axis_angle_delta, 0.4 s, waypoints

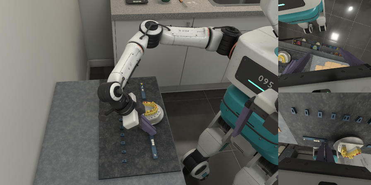R 437 -162 903, -51 24 -83, -42 -91 0, 5. L 322 136 1094, 0 0 -100, 0 100 0, 128. Camera 746 226 1584, -38 -61 -70, -86 51 3

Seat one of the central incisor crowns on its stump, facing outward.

right position: -1.7 -1.7 3.6; rotation: -0.02 -0.24 0.97 24.4; gripper: 0.0
left position: 0.0 0.0 0.0
